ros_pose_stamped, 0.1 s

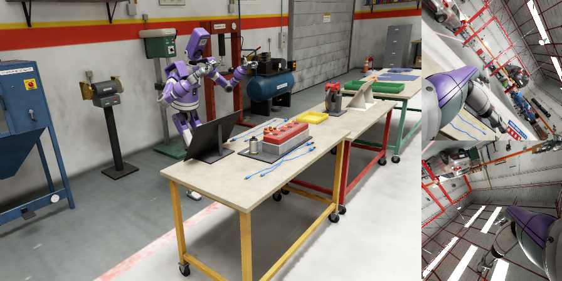R 539 -279 563, 71 -24 67, 26 96 7, 72, tips 15 -12 123, 15 106 124, 6 44 74, -10 40 67. L 458 302 466, 32 -95 -1, -95 -32 -6, 72, tips 15 12 123, 15 -106 124, 6 -44 74, -10 -40 66. Base. Camera 1954 -1900 791, -63 69 -35, 75 66 -7
right_pose: {position: {x: 0.5385, y: -0.2793, z: 0.5632}, orientation: {x: 0.086, y: 0.399, z: -0.105, w: 0.907}}
right_gripper: {position: 0.0719}
right_thumb: {thumb_x: 0.0151, thumb_y: -0.0123, thumb_z: 0.1230}
right_index: {index_x: 0.0153, index_y: 0.1056, index_z: 0.1237}
right_middle: {middle_x: 0.0063, middle_y: 0.0436, middle_z: 0.0744}
right_ring: {ring_x: -0.0097, ring_y: 0.0404, ring_z: 0.0666}
left_pose: {position: {x: 0.4583, y: 0.3019, z: 0.4656}, orientation: {x: 0.566, y: -0.432, z: 0.583, w: 0.391}}
left_gripper: {position: 0.0720}
left_thumb: {thumb_x: 0.0151, thumb_y: 0.0123, thumb_z: 0.1230}
left_index: {index_x: 0.0153, index_y: -0.1056, index_z: 0.1238}
left_middle: {middle_x: 0.0063, middle_y: -0.0439, middle_z: 0.0741}
left_ring: {ring_x: -0.0100, ring_y: -0.0402, ring_z: 0.0660}
base: {forward: 0.0000, left: 0.0000, turn_left: 0.000}

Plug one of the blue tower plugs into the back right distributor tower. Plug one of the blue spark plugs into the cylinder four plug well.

right_pose: {position: {x: 0.5702, y: -0.2713, z: 0.5260}, orientation: {x: 0.226, y: 0.551, z: 0.059, w: 0.801}}
right_gripper: {position: 0.0718}
right_thumb: {thumb_x: 0.0149, thumb_y: -0.0120, thumb_z: 0.1231}
right_index: {index_x: 0.0154, index_y: 0.1057, index_z: 0.1241}
right_middle: {middle_x: 0.0065, middle_y: 0.0433, middle_z: 0.0751}
right_ring: {ring_x: -0.0096, ring_y: 0.0404, ring_z: 0.0668}
left_pose: {position: {x: 0.4583, y: 0.3021, z: 0.4657}, orientation: {x: 0.566, y: -0.432, z: 0.583, w: 0.391}}
left_gripper: {position: 0.0719}
left_thumb: {thumb_x: 0.0150, thumb_y: 0.0120, thumb_z: 0.1231}
left_index: {index_x: 0.0154, index_y: -0.1057, index_z: 0.1241}
left_middle: {middle_x: 0.0063, middle_y: -0.0438, middle_z: 0.0746}
left_ring: {ring_x: -0.0100, ring_y: -0.0399, ring_z: 0.0662}
